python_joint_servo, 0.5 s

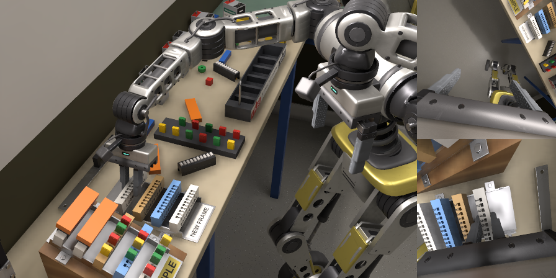R joints 87 9 -97 50 -86 70 -10, 603 -46 909, 13 16 -98, 77 -64 0, 19. L joints -5 128 40 112 -42 101 -138, 298 272 1221, 0 0 -100, 0 -100 0, 110. Torso joints 418. Base. Camera 688 782 1735, -24 -73 -64, -95 32 0
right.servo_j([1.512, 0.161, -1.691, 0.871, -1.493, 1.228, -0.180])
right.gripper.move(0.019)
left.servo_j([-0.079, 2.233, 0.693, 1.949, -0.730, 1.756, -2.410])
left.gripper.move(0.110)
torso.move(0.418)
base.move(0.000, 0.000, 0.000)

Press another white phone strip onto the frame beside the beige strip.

right.servo_j([1.463, 0.132, -1.699, 0.806, -1.502, 1.192, -0.215])
right.gripper.move(0.000)
left.servo_j([-0.090, 2.239, 0.693, 1.941, -0.732, 1.752, -2.416])
